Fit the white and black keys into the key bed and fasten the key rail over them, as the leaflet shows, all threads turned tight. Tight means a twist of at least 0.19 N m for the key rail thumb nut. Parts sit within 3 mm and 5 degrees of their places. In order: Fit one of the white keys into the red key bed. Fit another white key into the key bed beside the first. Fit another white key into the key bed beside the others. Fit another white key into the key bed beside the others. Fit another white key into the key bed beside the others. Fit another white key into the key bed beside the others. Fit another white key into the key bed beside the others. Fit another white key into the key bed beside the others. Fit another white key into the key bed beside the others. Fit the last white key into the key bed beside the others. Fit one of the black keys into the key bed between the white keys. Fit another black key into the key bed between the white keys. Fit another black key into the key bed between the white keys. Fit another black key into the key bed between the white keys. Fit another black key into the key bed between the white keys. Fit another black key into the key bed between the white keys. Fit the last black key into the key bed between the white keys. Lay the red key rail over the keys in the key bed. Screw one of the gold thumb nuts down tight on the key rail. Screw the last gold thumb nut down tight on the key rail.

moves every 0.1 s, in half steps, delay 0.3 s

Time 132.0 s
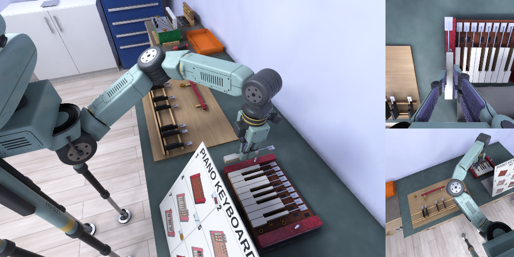C546 R536630345499600500528500404013e467583401

R535502394
R534502395
R533502399
R526510418
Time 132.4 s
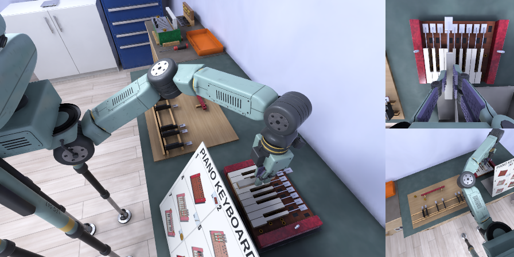C546 R544630323499600500528500404013e477584382

R519522441
R511530468
R507526483
R502520494
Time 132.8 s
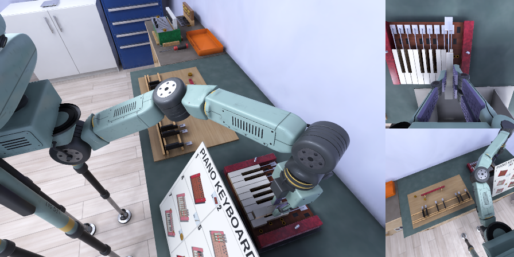C546 R550630303499600500528500404013e483587360

R500514500
R502510501
R500506500
hold
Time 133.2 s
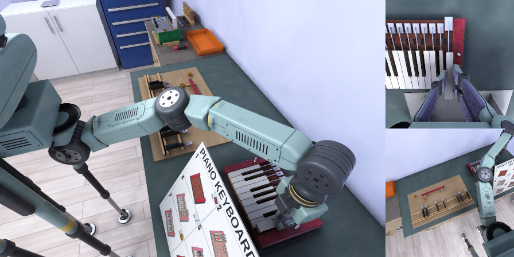C546 R552636298500600500528500404013e484590356

R500500500
hold
hold
hold
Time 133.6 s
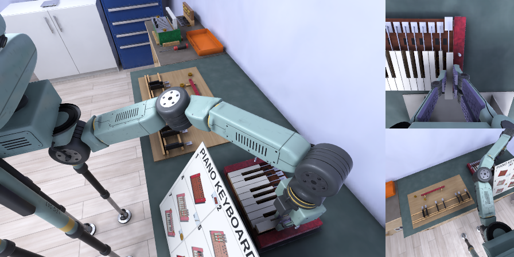C546 R552637298500600500528500404013e485590357

R500510500
R500518500
R499524502
R499524502
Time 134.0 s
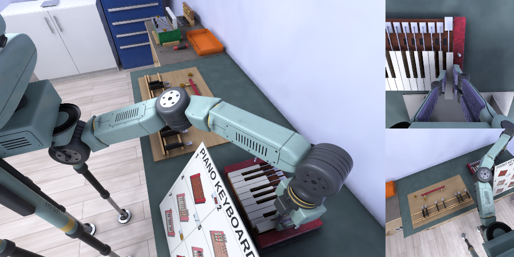C546 R552637298500600500528500404013e485590357

R500520500
R500516500
R500508500
hold
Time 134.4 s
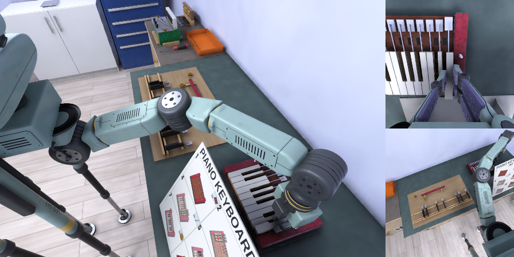C546 R552642298500600500528500404013e485592358

hold
hold
R500500500500500500510
R500500500500500500506
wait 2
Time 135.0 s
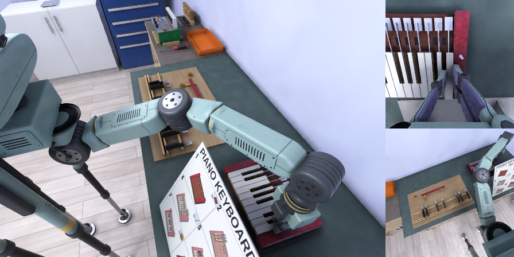C546 R552644298500600500528500404013e485593359

R500498500
R500482500
R497462503
R490450526
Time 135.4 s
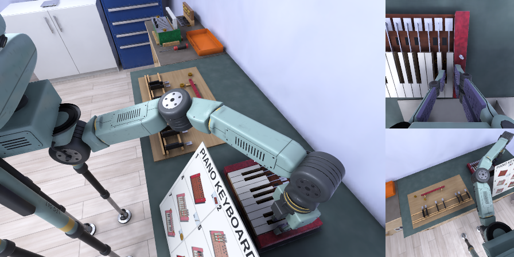C546 R552644298500600500528500404019e485593359

R481450557
R473468586
R467488601
R464500608
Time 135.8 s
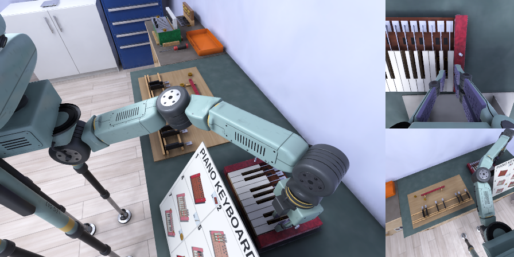C546 R551637300500600500528500404019e484590360

R464500610
R465500606
R464500610
R464500608
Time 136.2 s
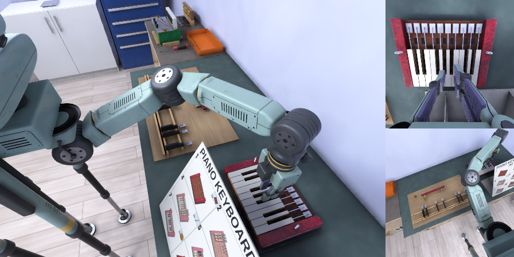C546 R545633320501600500528500404019e479585381

R462500610
R462502610e444506578
R462502608
R458502609
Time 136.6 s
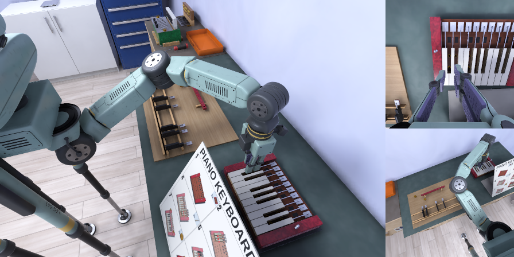C546 R537633342501600500528499404019e469584400

R453500605
R448500601
R447500597
R441500595
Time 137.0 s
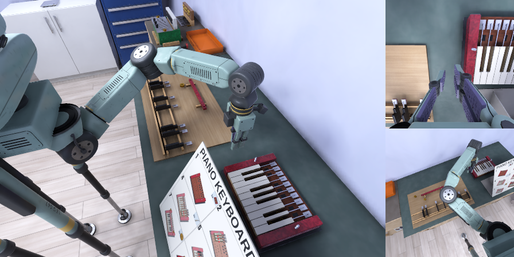C546 R529633364501600500528499404019e456585416

R436500592
R430500592
R431500588
R429500588
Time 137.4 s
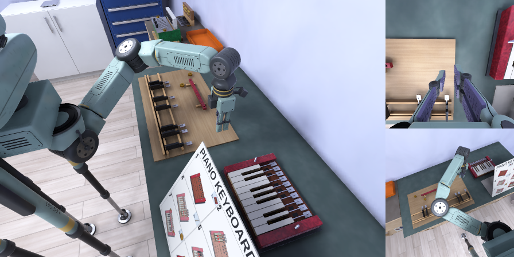C546 R518633385501600500528499404019e439585428

R429500586
R429500586e416520524
R429500588
R428500590
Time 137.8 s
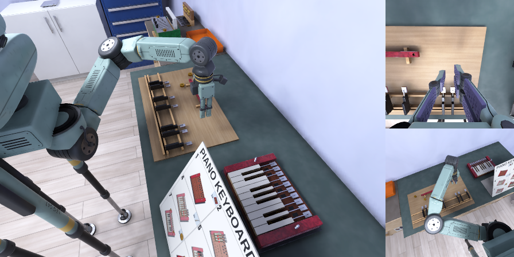C546 R503633404501600500528499404019e420587436

R429500586
R427500585
R427500587501502502500e421498494
R428500590e423484486
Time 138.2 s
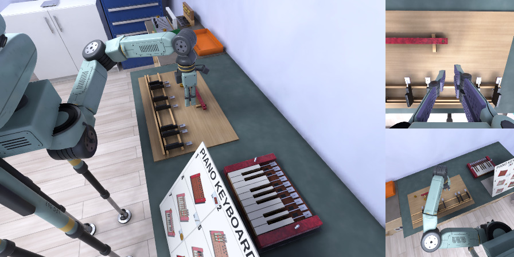C546 R488633422501600500528499404019e402591440

R428500590e427492485
R429500588e437506488
R426502589
R429500588
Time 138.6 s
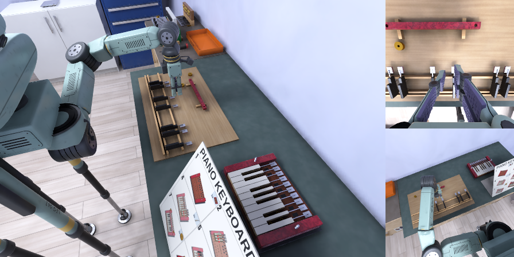C546 R473633440500600500527500404019e385592439

R429500586e454496485
R429500586e460480480
R433500581e467488484
R448508564e479506494
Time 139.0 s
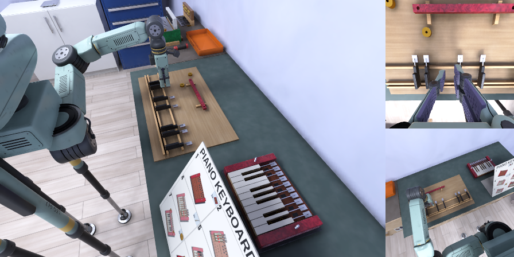C546 R459633458500600500527500404019e373594437

R464516544e484512497
R483522524e490510499
R492520512
R497516503
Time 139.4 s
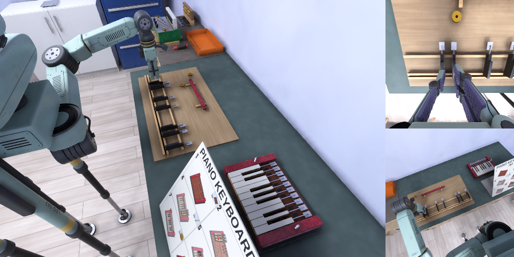C546 R445634474500600500527500404019e367592434

R498512499
R500508500
R500506500
hold
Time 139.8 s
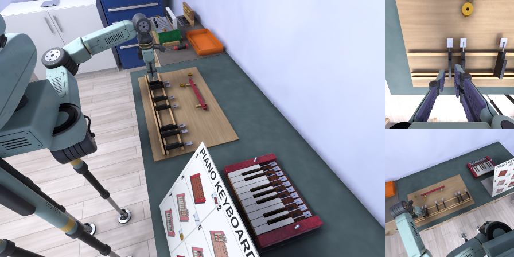C546 R442638478500600500527500404019e365594435

hold
hold
R502510501
R502520501
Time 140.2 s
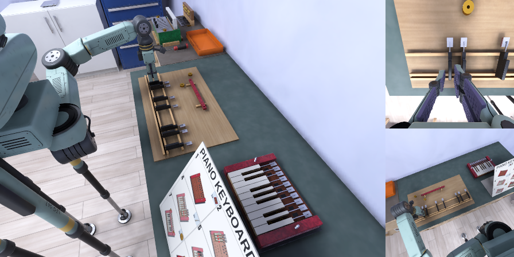C546 R442639478500600500527500404019e365595435

R502524501
R500518500
R500510500
hold
hold
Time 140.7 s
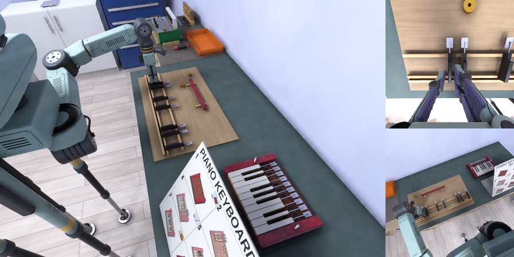C546 R443642478500600500527500404019e365596435

hold
R500500500500500500481
hold
hold
hold
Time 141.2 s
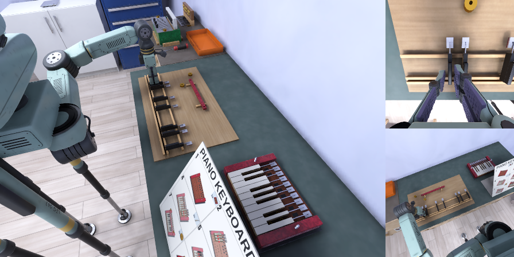C546 R443643478500600500527500404019e365597435

hold
hold
hold
hold
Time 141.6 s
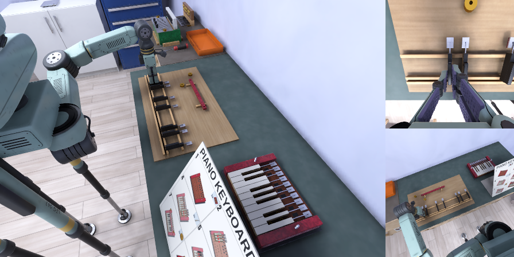C546 R443643478500600500527500404008e365597435

R500488500
R500472500
R502446494
R508424488
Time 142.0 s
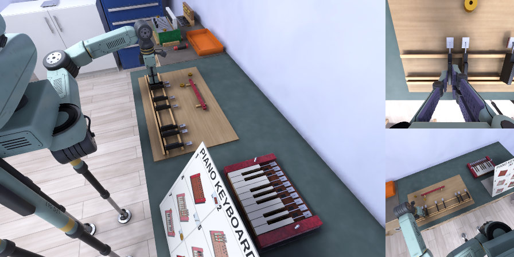C546 R443643478500600500527500404008e365597435

R524426467
R545454438
R560484415
R566498409
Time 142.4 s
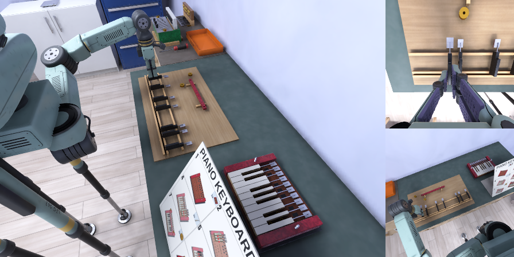C546 R444631476500600500527500404008e366592434

R566500409
R567500407
R566500409
R564500410
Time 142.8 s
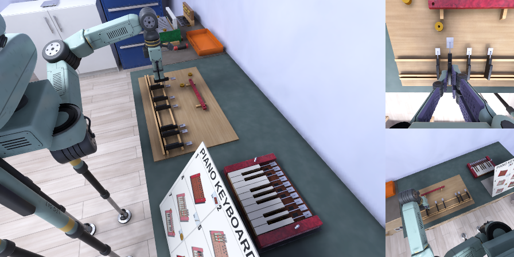C546 R456627459499600501527501404008e371587434

R566500409
R564500408e562510516
R564500408e570516516
R564502410
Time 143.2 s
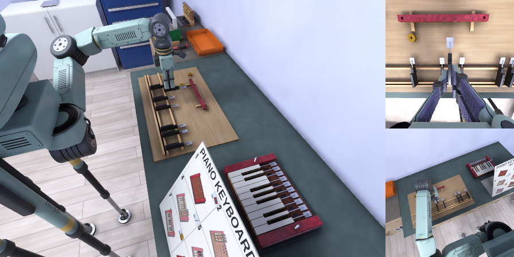C546 R469627440499600501527501404008e380583435

R567500407
R567500407
R566500409
R566500409499500498500e591510495
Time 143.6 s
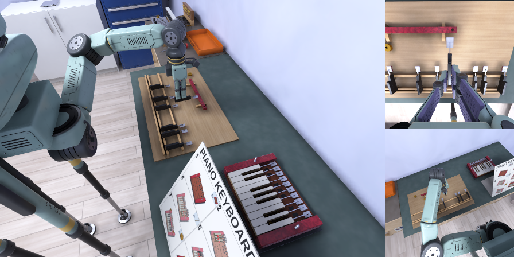C546 R483627421499600500527501404008e394584437

R567500407e596516492
R565500411e593506481
R566500409
R565500406
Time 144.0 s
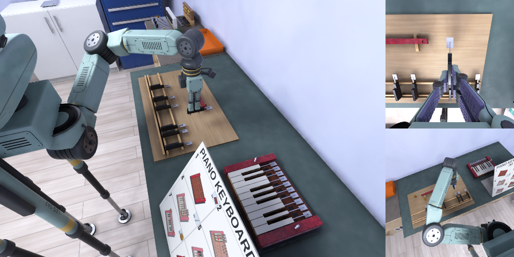C546 R496627402499600500527500404008e412581435

R567500407e598514464
R564500410e595522461
R566500409e592512450
R563500412501498498500
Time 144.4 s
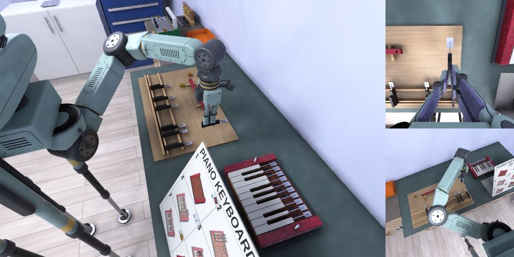C546 R510628383499600500527501404008e431580429

R566498409
R567500407
R563502412
R561502413
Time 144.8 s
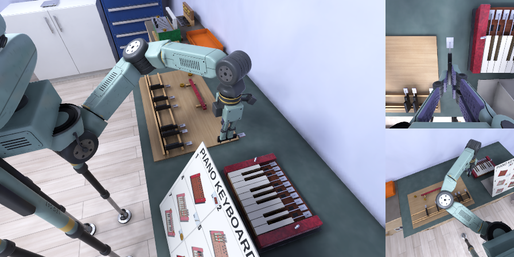C546 R523627364499600500528500404008e451583419

R552508428
R537520450
R522528473
R511526491
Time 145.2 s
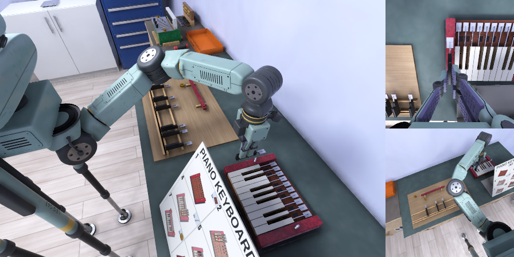C546 R536628345499600500528500404008e466583403

R503518497
R500514500
R499510502
R499506502
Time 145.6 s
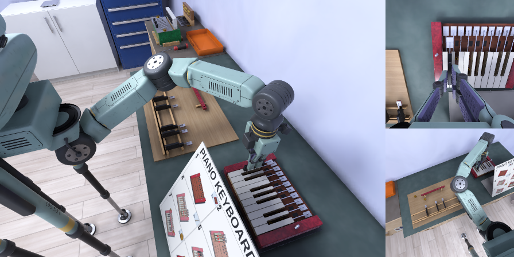C546 R541633340500600500528500404008e471585396

R500502500
hold
hold
hold
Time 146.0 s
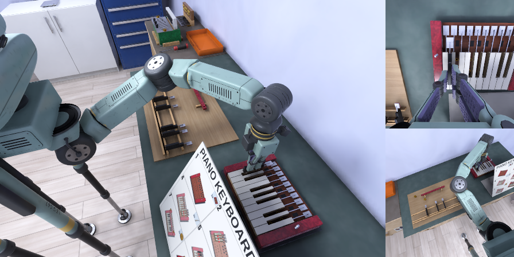C546 R541635340500600500528500404008e471586397

R500512500
R500522500
R500530500
R500528500
R500526500
R500520500
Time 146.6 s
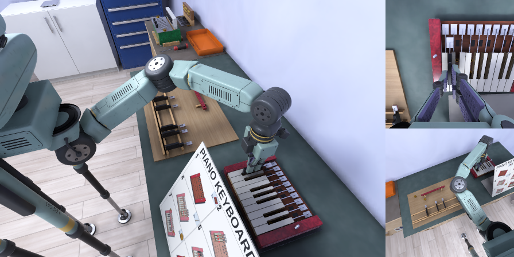C546 R541638340500600500528500404008e472587397

R500512500
hold
hold
R500502500500500500511
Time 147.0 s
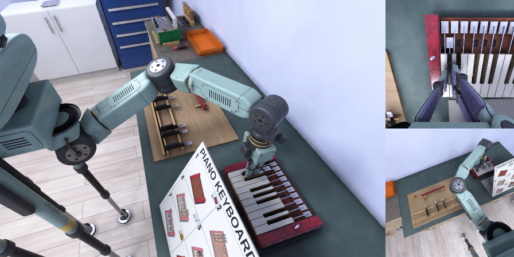C546 R541643340500600500528500404008e472589398

hold
hold
hold
hold
hold
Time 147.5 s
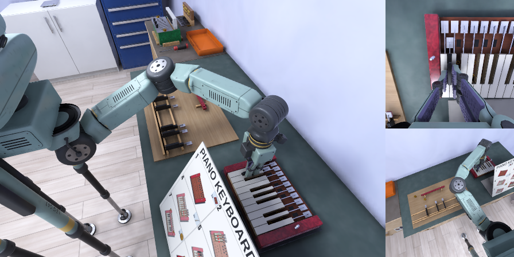C546 R541643340500600500528500404012e472590398

R500488500
R499470502
R487456515
R467454541
R448464570
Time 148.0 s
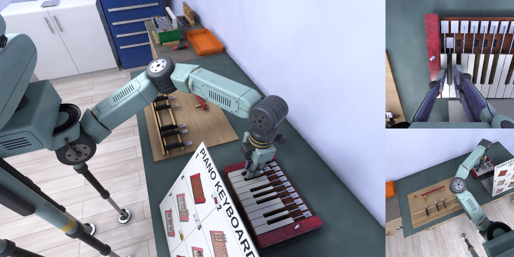C546 R541642340500600500528500404019e472589398

R438482586
R433496593
R430500596
R428500596
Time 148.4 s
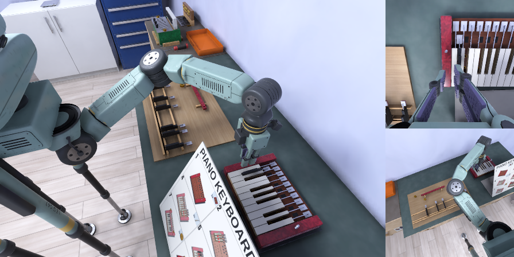C546 R535634347501600500528500404019e466585405

R428500596e413510569
R431502595e414514560
R430502598e409514555
R431502595e409512547
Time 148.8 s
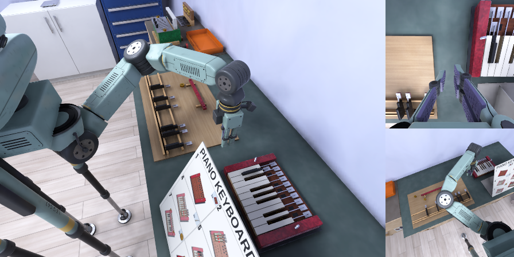C546 R521633367501600500528500404019e449584421

R430500592e407514542
R429500594
R431500595
R431500595
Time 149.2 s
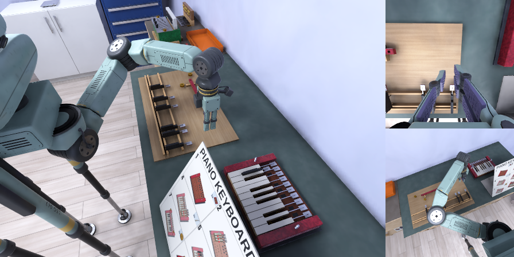C546 R506633386501600500528500404019e430586433

R431502595
R428500596
R431500595e410504501
R431500595e409488490
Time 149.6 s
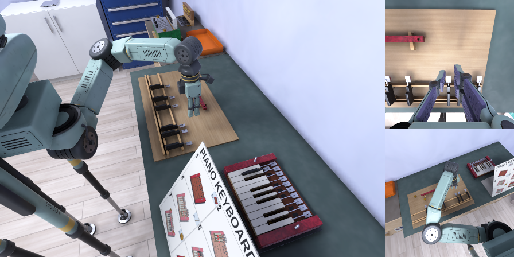C546 R492633406501600500528500404019e409590439

R431500593
R429500594
R431500595
R431500595e435490481
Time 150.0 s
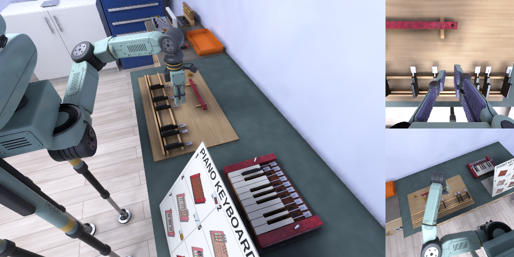C546 R477633425501600500528499404019e390591440

R431500593e442480477
R429500594
R432500593
R444504579
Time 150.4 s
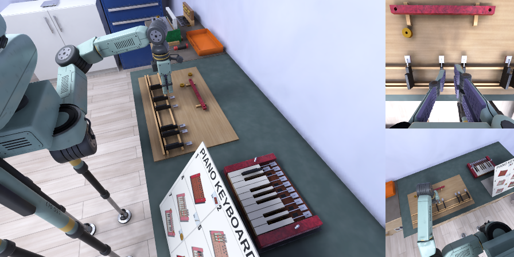C546 R463633445501600499528499404019e375593438

R455512562
R470518539
R484522520
R495520509
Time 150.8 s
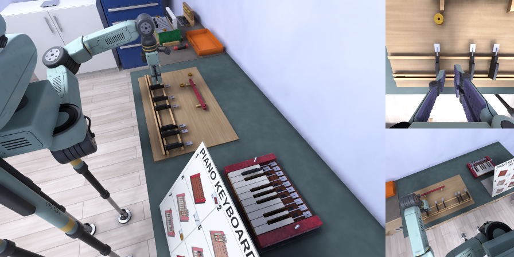C546 R449633463501600499528499404019e366594435

R499516504
R500510500
R500506500
R500504500500498500500
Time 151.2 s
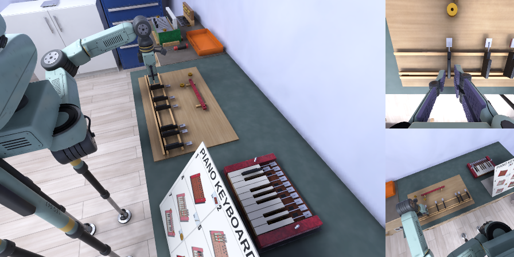C546 R445637469500600500528500404019e364596434

hold
hold
hold
R502510501500502500500
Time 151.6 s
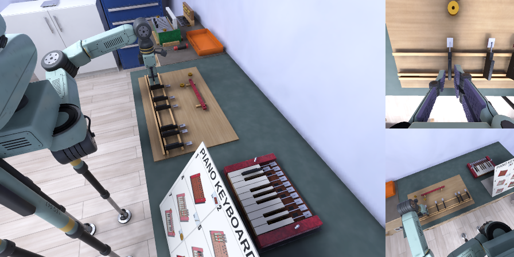C546 R445639469500600500528500404019e363597434

R502520501
R502522501
R500518500
hold
hold
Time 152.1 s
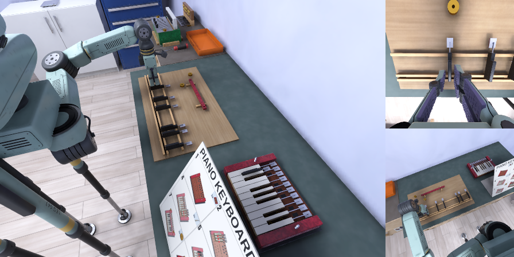C546 R445641469500600500528500404019e363598435

R500500500
hold
R500500500500500500481
hold
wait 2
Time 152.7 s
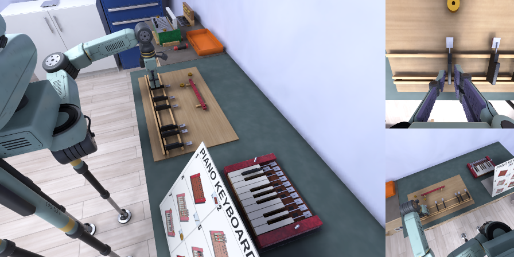C546 R445643469500600500528500404019e363599435

hold
hold
hold
hold
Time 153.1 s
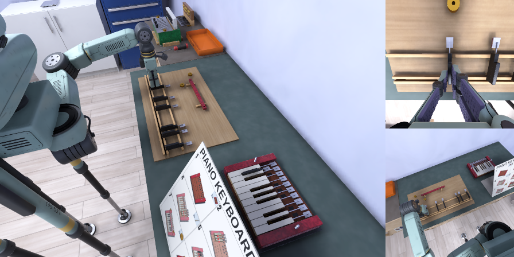C546 R445643469500600500528500404008e363599435

R500496500
R500480500
R501460498
R507432490
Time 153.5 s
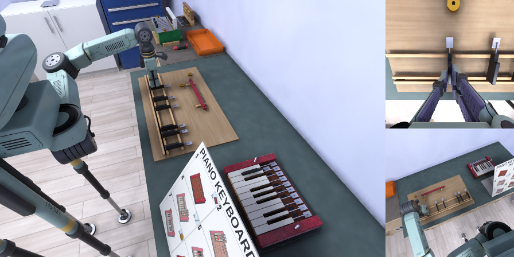C546 R445643469500600500528500404008e363599435

R517418476
R538438449
R556472422
R569494405
